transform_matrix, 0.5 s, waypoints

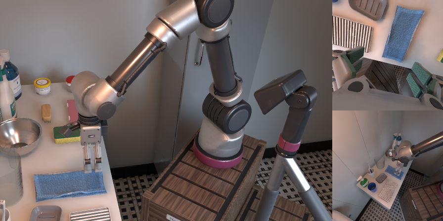R 539 296 972, 0 0 -100, 69 -73 0, 112. Camera -19 971 1783, 35 -73 -58, -87 -49 9
matrix: 0.726 0.688 0.001 0.539 0.688 -0.726 0.000 0.296 0.001 0.001 -1.000 0.972; gripper: 0.112

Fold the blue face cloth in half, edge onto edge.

done
